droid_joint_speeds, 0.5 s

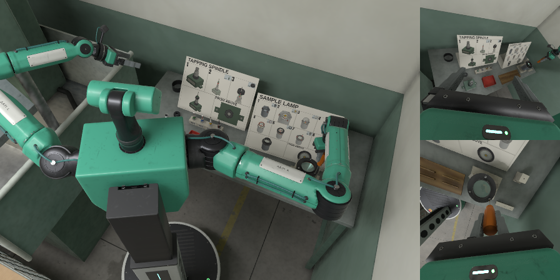R joints 85 127 -98 106 -91 80 -22, 166 -730 1083, -4 0 -100, 1 -100 0, 25. L joints 126 44 -117 113 135 -28 172, 562 43 1345, 23 -78 -58, -85 -45 27, 110. Torso joints 793. Base. Camera -562 -188 2283, 59 -5 -81, -9 -100 -1

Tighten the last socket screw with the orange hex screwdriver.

[0.10, 0.00, -0.07, -0.03, 0.02, 0.02, 1.92, 1.00, -0.01, 0.00, -0.03, 0.02, -0.01, 0.04, -0.02, 0.00, 0.018, 0.000, 0.000, 0.000]
